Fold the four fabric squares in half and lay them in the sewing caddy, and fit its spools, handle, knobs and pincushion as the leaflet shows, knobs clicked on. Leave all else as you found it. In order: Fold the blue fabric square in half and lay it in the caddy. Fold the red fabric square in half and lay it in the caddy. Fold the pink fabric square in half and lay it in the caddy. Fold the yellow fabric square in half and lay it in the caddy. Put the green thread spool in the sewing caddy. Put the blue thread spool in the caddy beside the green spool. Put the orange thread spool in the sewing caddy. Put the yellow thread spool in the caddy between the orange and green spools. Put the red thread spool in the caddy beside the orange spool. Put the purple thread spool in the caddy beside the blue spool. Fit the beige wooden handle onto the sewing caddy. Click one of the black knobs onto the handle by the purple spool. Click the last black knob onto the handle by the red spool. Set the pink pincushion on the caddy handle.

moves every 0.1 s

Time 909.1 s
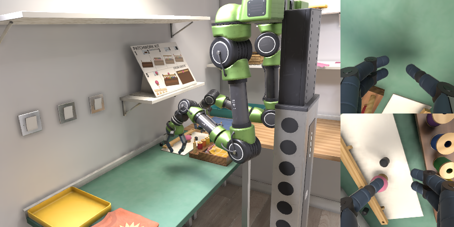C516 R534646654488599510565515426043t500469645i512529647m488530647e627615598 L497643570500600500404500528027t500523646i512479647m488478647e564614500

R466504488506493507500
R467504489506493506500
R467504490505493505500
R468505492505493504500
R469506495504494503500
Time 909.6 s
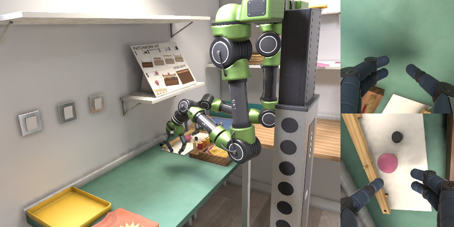C516 R520648650479597516571526434043t500469645i512529647m488530647e624616601 L497643570500600500404500528027t500523646i512479647m488478647e564614500

R470506499503494502500
R469507503502494501500
R468508507501494499500
R467511510499495497500
R466513513498495495500
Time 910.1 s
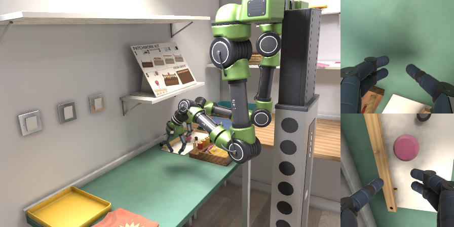C516 R509651651478596517575528440043t500469645i512530647m488530647e613616604 L498643570500600500404499528027t500523646i512479647m488478647e564614500

R470515513496496494500
R475516512495497492500
R483517508493498491500
R490517505492499489500
R495516503491499488500
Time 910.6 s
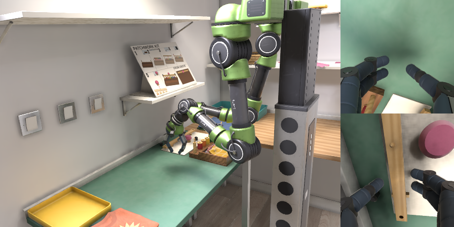C516 R498658656487599509580516442043t500469645i512530647m488530647e598613610 L497643570500600500404500528027t500523646i512479647m488478647e564614500

R497515502491500488500
R498512501492500490500
R499509501494500492500
R501505500496500495500
R501501500
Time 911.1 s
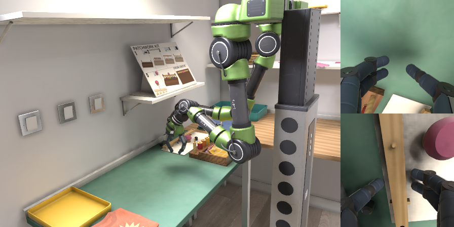C516 R497664657502600498581497442043t500469645i512530647m488530647e590610614 L497643570500600500404500528027t500523646i512479647m488478647e564614500

hold
hold
hold
Rt500504500i500496500m500495500
Rt500505500i500495500m500494500
Ri500495500
